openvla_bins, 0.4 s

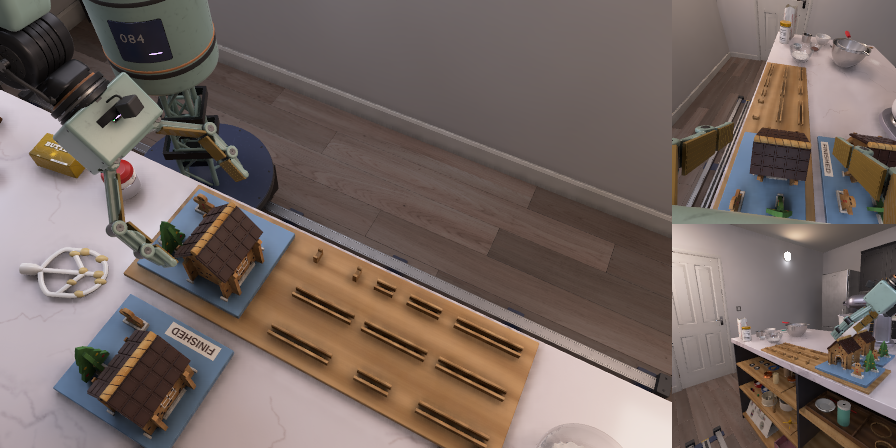R -199 -7 873, 62 67 40, -48 73 -48, 175. Base. Camera 892, 0 -55 -84

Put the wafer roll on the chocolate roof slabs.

127 121 117 128 128 128 255 128 128 128
